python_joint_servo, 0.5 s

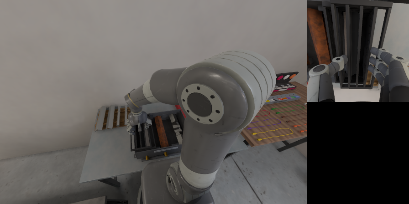R joints -8 4 20 131 -14 51 -75, 391 172 159, 0 2 -100, 1 100 2, 61, tips 0 -41 175, 30 43 178, 0 43 178, -30 43 178. Torso joints 743. Base. Camera 20 143 789, 68 -12 -72, -18 -98 0
arm.servo_j([-0.134, 0.071, 0.345, 2.295, -0.252, 0.897, -1.312])
arm.gripper.move(0.061)
arm.move_thumb(0.000, -0.041, 0.175)
arm.move_index(0.030, 0.043, 0.178)
arm.move_middle(0.000, 0.043, 0.178)
arm.move_ring(-0.030, 0.043, 0.178)
torso.move(0.743)
base.move(0.000, 0.000, 0.000)

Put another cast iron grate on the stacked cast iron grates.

arm.servo_j([-0.138, 0.092, 0.347, 2.302, -0.248, 0.862, -1.292])
arm.gripper.move(0.064)
arm.move_thumb(0.000, -0.042, 0.175)
arm.move_index(0.030, 0.044, 0.178)
arm.move_middle(0.000, 0.044, 0.178)
arm.move_ring(-0.030, 0.044, 0.178)
